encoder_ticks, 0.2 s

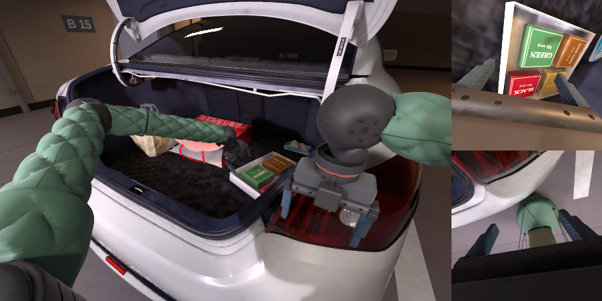R joints 99 26 -78 134 106 -96 109, 443 34 439, 0 0 -100, 0 -100 0, 110. L joints 99 57 -117 92 85 -42 109, 908 422 181, 45 -16 -88, 83 -30 47, 110. Torso joints 479. Camera 139 51 743, 74 45 -50, 52 -86 0
3171,2345,1159,3572,3256,958,3293,110,3173,2695,712,3092,3012,1566,3287,110,479

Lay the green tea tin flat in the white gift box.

3170,2345,1158,3572,3255,958,3293,110,3173,2699,716,3096,3013,1561,3285,110,480
